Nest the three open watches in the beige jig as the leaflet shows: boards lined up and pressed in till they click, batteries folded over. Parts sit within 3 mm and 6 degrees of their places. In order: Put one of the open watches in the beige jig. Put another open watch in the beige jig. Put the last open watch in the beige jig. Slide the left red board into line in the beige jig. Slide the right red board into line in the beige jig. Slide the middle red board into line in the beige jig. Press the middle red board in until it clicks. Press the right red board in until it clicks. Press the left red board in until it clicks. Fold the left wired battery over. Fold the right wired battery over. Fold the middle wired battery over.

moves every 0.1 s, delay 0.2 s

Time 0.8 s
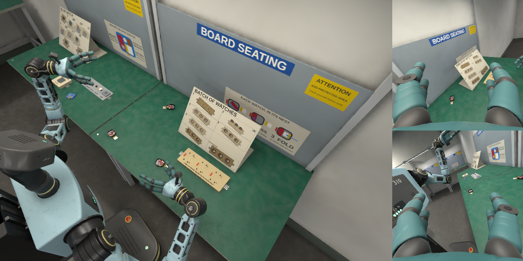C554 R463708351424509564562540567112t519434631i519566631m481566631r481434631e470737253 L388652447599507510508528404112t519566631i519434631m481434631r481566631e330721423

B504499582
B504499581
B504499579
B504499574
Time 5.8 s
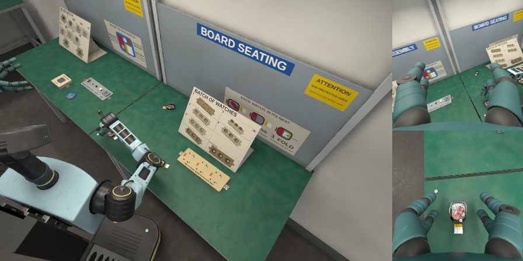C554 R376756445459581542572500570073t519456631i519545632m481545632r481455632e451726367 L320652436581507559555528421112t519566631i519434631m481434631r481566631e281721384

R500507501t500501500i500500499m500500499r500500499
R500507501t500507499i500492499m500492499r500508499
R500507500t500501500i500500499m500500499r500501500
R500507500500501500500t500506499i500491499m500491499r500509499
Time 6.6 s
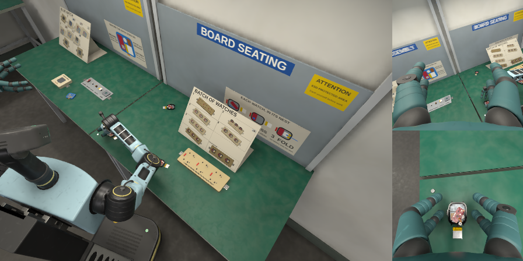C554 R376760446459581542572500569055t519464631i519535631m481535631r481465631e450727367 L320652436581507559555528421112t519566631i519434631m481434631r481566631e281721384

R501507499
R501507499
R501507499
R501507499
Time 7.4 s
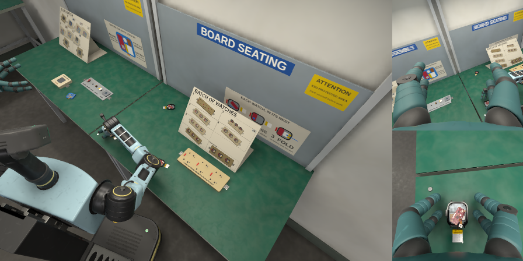C554 R376764446459581543572500569059t519462631i519538631m481538631r481462631e450728366 L320652436581507559555528421112t519566631i519434631m481434631r481566631e281721384

hold
hold
Rm500501500
Rt500504500i500496500m500496500r500503500
Rt500506500r500505500
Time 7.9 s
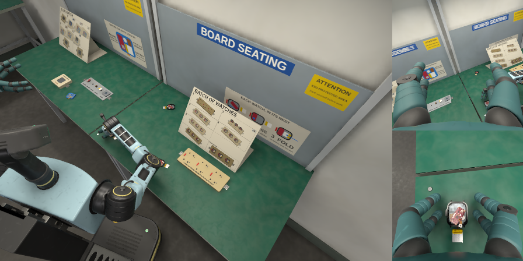C554 R376764446459581542572500569059t519462631i519538631m481538631r481462631e450728366 L320652436581507559555528421112t519566631i519434631m481434631r481566631e281721384

Rt500505500i500492500m500492500r500508500
R500500499t500509499i500485498m500485498r500516498
Rt500514497i500478495m500478495r500523495
Rt500514497i500480495m500480495r500521495
Rt500511498i500485496m500481495r500520495
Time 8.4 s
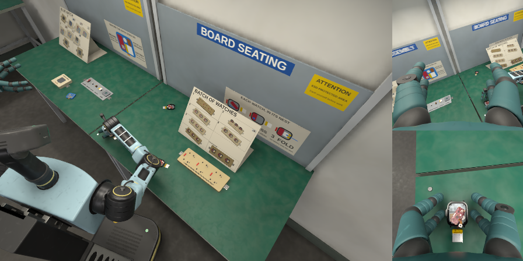C554 R376764446459581542572500569044t519469631i519530631m481530631r481469631e450728366 L320652436581507559555528421112t519566631i519434631m481434631r481566631e281721384

Rt500495503i500510504m500500501r500501501
hold
Rt500492502i500514504m500499501
hold
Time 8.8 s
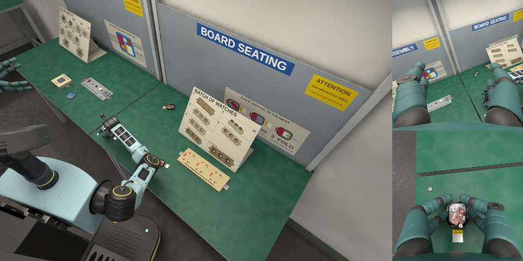C554 R376764446459581542572500569015t519482629i519513627m481527630r481473631e450728366 L320652436581507559555528421112t519566631i519434631m481434631r481566631e281721384

Rr500502500
Rm500497500r500503500
hold
hold
R502492497501500499500m500496500r500504500
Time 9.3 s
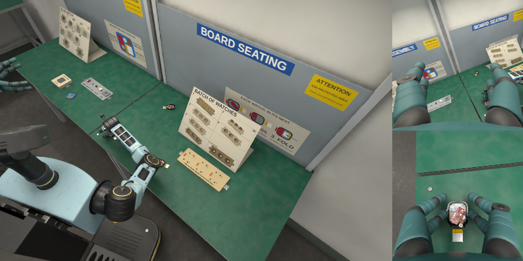C554 R376764446459581543573500569036t519474631i519526631m481528631r481472631e450728366 L320652436581507559555528421112t519566631i519434631m481434631r481566631e281721384

R506483494502500499500
R518472486503499498500
R532467477503499498500m500495499r500505499
R547468467502498498500
R559472462502498497500e555503475
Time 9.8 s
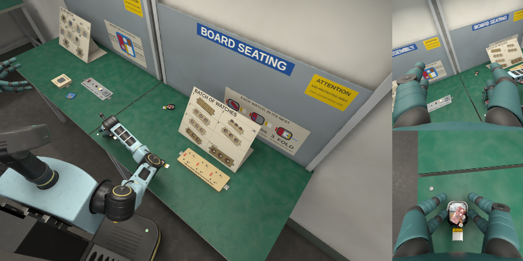C554 R377760444460581544572498569036t519474631i519526631m481528632r481472632e453728366 L320652437581507559555527421112t519566631i519434631m481434631r481566631e281721384

R566478460m500495499r500505499e558503467
R570483460501498498500m500494499r500506499e559500460
R573488461501497498500e559496454
R575491462r500506498
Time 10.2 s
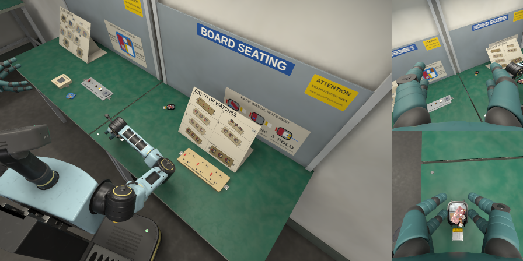C554 R394751434462580546571494570036t519474631i519526631m481528632r481472632e469728359 L320652436581507559555528421112t519566631i519434631m481434631r481566631e281721384

R576493464500497498500m500494498
R577495466r500506498
R577497468500498499500m500493498
R578498469499498500500r500507498
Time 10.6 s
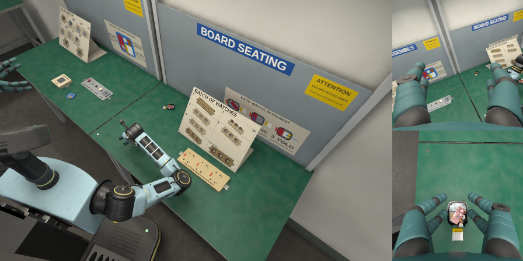C554 R417747422462580546569492571036t519474631i519526631m481528632r481473631e488726344 L320652436581507559555528421112t519566631i519434631m481434631r481566631e281722384

R579500471499497500500
R580501473r500507499
R581502475499498500500
R581504477499498500500m500493498r500508499
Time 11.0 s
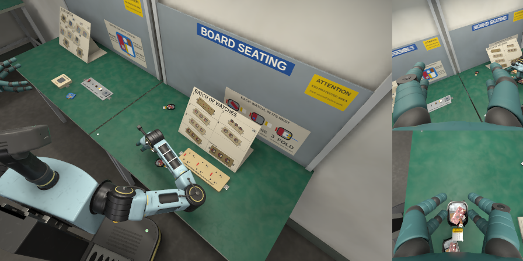C554 R441747413461580545568491573036t519474631i519526631m481527631r481473631e501718324 L320652436581507559555528421112t519566631i519434631m481434631r481566631e281722384

R582506480498498501500m500492498
R581509483498498501500
R577513486497498502500
R569517489497498502500m500492499
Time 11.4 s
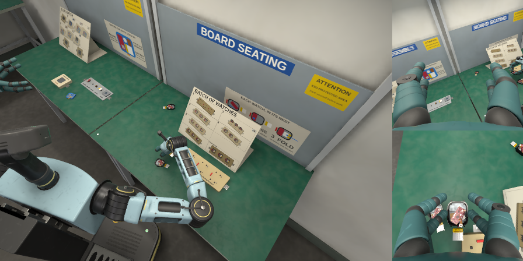C554 R466748405459580543566493575036t519474631i519526631m481527631r481473631e507705307 L320652436581507559555528421112t519566631i519434631m481434631r481566631e281722384

R552520492497499503500r500509498
R534520495497499502500
R518515497
R507508499498500500500m500491498r500509498
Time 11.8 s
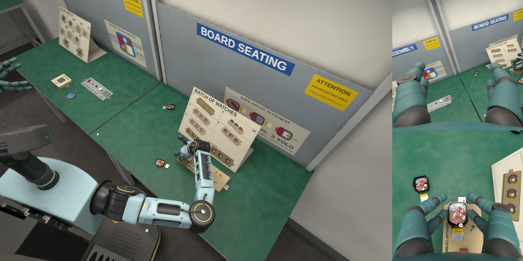C554 R488753402456580540564497577036t519474631i519526631m481527631r481473631e508702303 L320652436581507559555528421112t519566631i519434631m481434631r481566631e281721384

hold
Rr500510498
hold
Rm500490498
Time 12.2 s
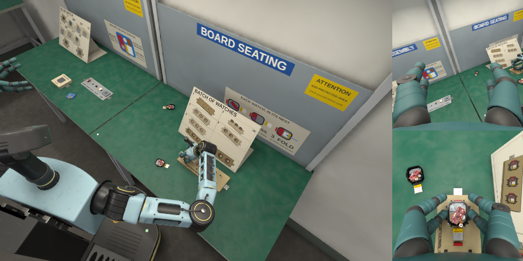C554 R493757401455581538564499577036t519474631i519526631m481527631r481473631e507704305 L320652436581507559555528421112t519566631i519434631m481434631r481566631e281721384

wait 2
Rr500510498
R499500499
hold
Rm500489498
Rr500511498
hold
R500499499
Rm500489497
R501500499
R502502499
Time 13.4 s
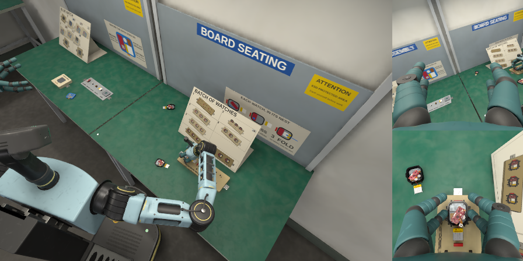C554 R493757401455581538564499577036t519474631i519526631m481527631r481473631e507704305 L320652436581507559555528421112t519566631i519434631m481434631r481566631e281721384

R502503499500501501500m500489497
Rr500512497
hold
R500501499m500488497
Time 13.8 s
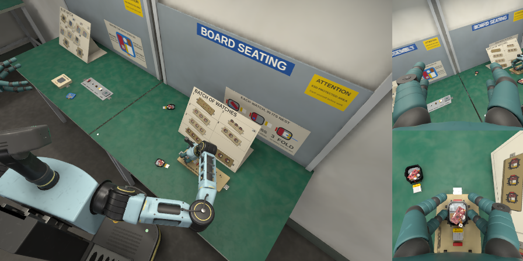C554 R493758401455581538564500577036t519474631i519526631m481527631r481473631e507704305 L320652436581507559555528421112t519566631i519434631m481434631r481566631e281721384

R500502499
R500504499
R500505499r500513497
R500505499
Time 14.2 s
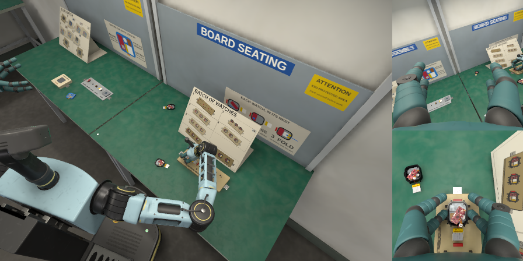C554 R493758401455581538565500576036t519474631i519526631m481527631r481473631e507704305 L320652436581507559555528421112t519566631i519434631m481434631r481566631e281721384

R500505499
R500504499
hold
R500499499r500513496
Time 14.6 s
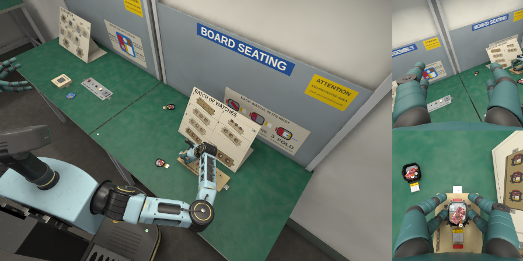C554 R493760401455580538565500576036t519474631i519526631m481527631r481473631e507705305 L320652436581507559555528421112t519566631i519434631m481434631r481566631e281721384

hold
Rm500487497
Rr500513497
hold
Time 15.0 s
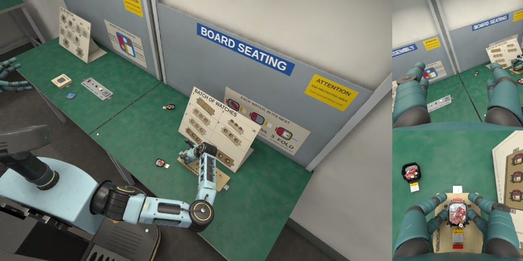C554 R493760401455581538565500576036t519474631i519526631m481527631r481473631e507705305 L320652436581507559555528421112t519566631i519434631m481434631r481566631e281721384

hold
Rt500496500i500504500m500491497r500510497
Rt500484500i500516500m500504499r500496499
Rt500475500i500525500m500518501r500482501
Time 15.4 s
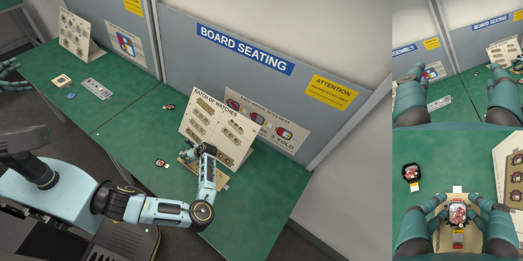C554 R493760401455581538565500576037t519474631i519526631m481527631r481473631e507705305 L320652436581507559555528421112t519566631i519434631m481434631r481566631e281721384

Rm500522501r500478501
Rm500520500r500480500
Rr500488499
hold
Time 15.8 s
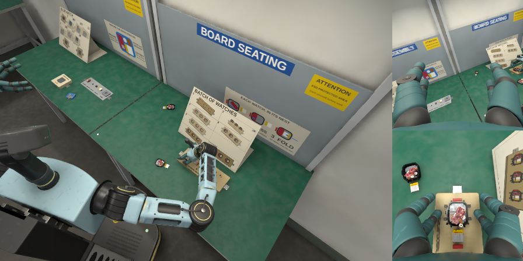C554 R493760401455581538565500576083t519450631i519549632m481544632r481457632e507705305 L320652436581507559555528421112t519566631i519434631m481434631r481566631e281721384

hold
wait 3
Re502492502
Re503487502
Re504482503
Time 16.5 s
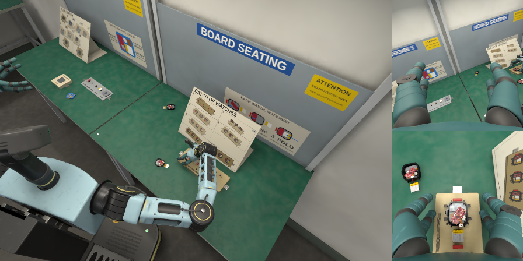C554 R493760401455581538565500576087t519448631i519552631m481551631r481448631e507705305 L320652436581507559555528421112t519566631i519434631m481434631r481566631e281721384

R500500498e504482503
Re503485503
Re502488502
Re502488503
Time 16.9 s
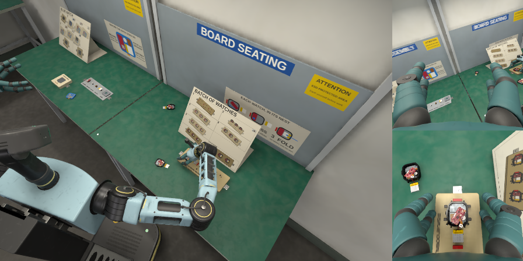C554 R493760401455580538564500576087t519448631i519552631m481551631r481448631e508700306 L320652436581507559555528421112t519566631i519434631m481434631r481566631e281721384

hold
hold
hold
Re501496502
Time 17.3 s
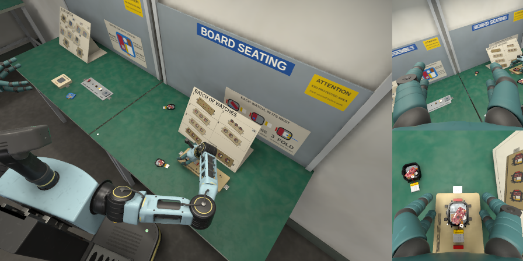C554 R493760401455580538565500576087t519448631i519552631m481551631r481448631e509696306 L320652436581507559555528421112t519566631i519434631m481434631r481566631e281721384

hold
hold
hold
R499491497500502500500
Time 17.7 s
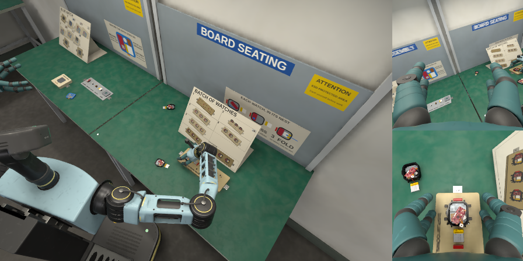C554 R493760401455580538565500576087t519448631i519552631m481551631r481448631e509695307 L320652436581507559555528421112t519566631i519434631m481434631r481566631e281721384

R497483493500506500500
R493475487500514500500
R490474481500522500500
R487476480500528500500
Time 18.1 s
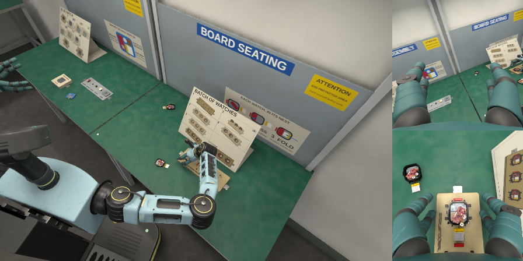C554 R493758401455581539566500575087t519448631i519552631m481551631r481448631e509694305 L320652437581507559555528421112t519566631i519434631m481434631r481566631e281721384

R487481482500529500500
R490487488500525501500
R493492492500519501500
R496496496500512501500
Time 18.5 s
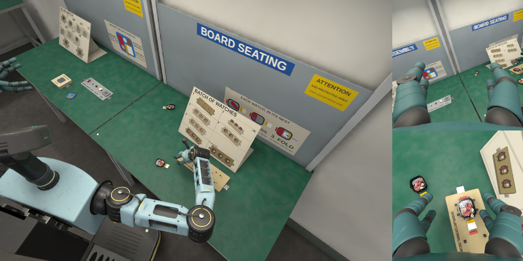C554 R490751395468581549584499555087t519448631i519552631m481551631r481448631e507689293 L320652436581507559555528421112t519566631i519434631m481434631r481566631e281721384

R498498498
hold
hold
hold
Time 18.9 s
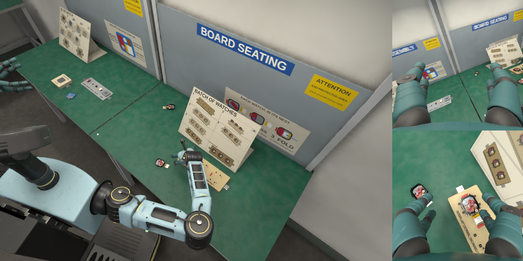C554 R489749394477581554592500540087t519448631i519552631m481551631r481448631e506687289 L320652436581507559555528421112t519566631i519434631m481434631r481566631e281721384

hold
B505505500
B512515500
B522526500
B530535501
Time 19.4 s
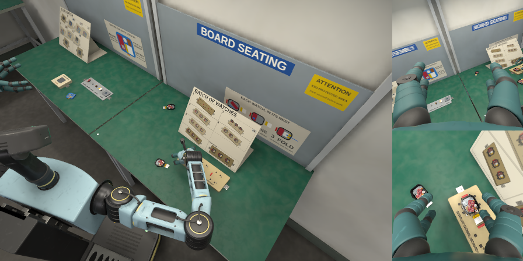C554 R488749394476580554592500539087t519448631i519552631m481551631r481448631e506687290 L320651437581507559555528421112t519566631i519434631m481434631r481566631e280721385

B536542501
B540547501
B543549500
B543549500
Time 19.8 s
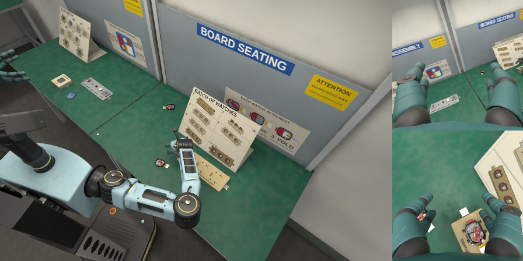C554 R477749412476581554592500540087t519448631i519552631m481551631r481448631e497687305 L309652454580507559555528421112t519566631i519434631m481434631r481566631e271722399

B540547500
B535542501
B529534501
B522525501
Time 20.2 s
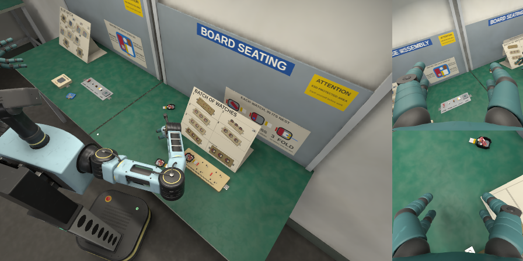C554 R464749435476581554592500540087t519448631i519552631m481551631r481448631e483687327 L295652477580507559555527421112t519566631i519434631m481434631r481566631e257721422

B513515500
hold
hold
hold
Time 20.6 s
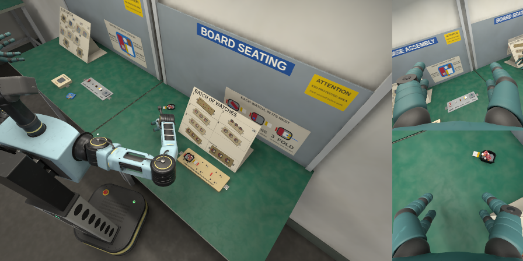C554 R457749445477581554592500540087t519448631i519552631m481551631r481448631e475687340 L288652488580507559555527421112t519566631i519434631m481434631r481566631e249721434

hold
hold
hold
hold
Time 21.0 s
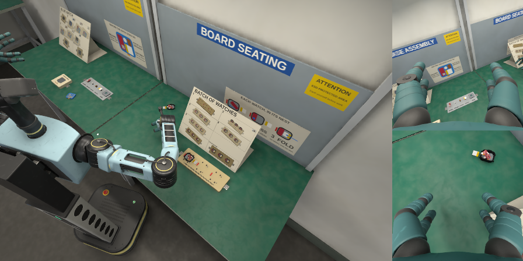C554 R458749444476581554592500540087t519448631i519552631m481551631r481448631e475687340 L289652486580507559555528421112t519566631i519434631m481434631r481566631e249721434

hold
hold
hold
hold
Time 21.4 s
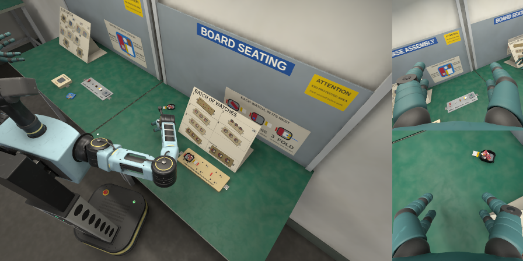C554 R457749444476581554592500540087t519448631i519552631m481551631r481448631e475687340 L289652486580507559555528421112t519566631i519434631m481434631r481566631e249721434

R499498499500504500500
R498497498500509500500
R496496498500517500500
R495496499500525500500
R495495502500531500500
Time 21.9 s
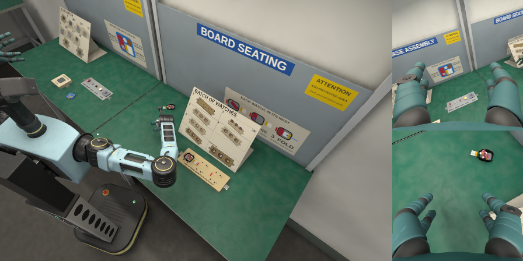C554 R457748444479581555594500535087t519448631i519552631m481551631r481448631e475687340 L289652487580507559555528421112t519566631i519434631m481434631r481566631e249721434

R495495505500535500500
R496495510500537500500
R498496515501538500500
R500497520501539499500
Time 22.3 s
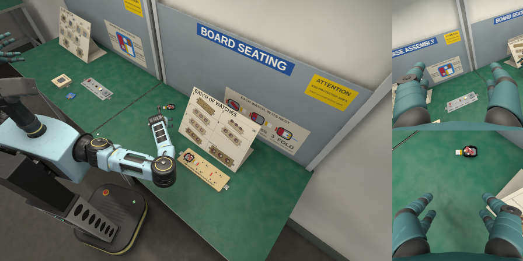C554 R456747445498581558600500503088t519448631i519552631m481552631r481448631e475686340 L289652487580507559555528421112t519566631i519434631m481434631r481566631e249721434

R502498524501539499500
R503499528501539499500
R504500532501539499500
R505502537500539499500e494523573
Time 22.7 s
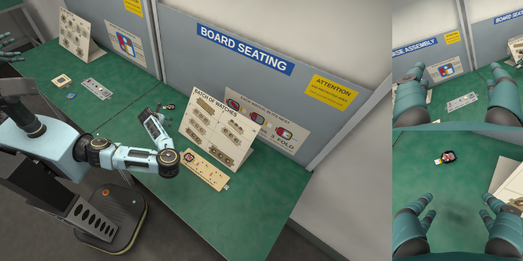C554 R457747452522581554593500462088t519448631i519552631m481552631r481448631e478692351 L289652487580507559555528421112t519566631i519434631m481434631r481566631e249721434

R506503541500539499500
R507504546500539499500
R508505550500538499500
R509507556500538499500
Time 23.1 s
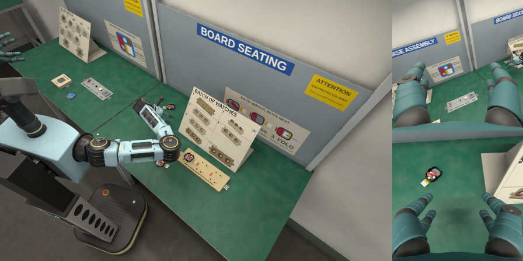C554 R460747463542581541569500428088t519448631i519552631m481552631r481448631e477699373 L289652487580507559555528421112t519566631i519434631m481434631r481566631e249721434

R511510561500538499500
R512514563500536499500
R512518560500532499500
R509520546501523499500
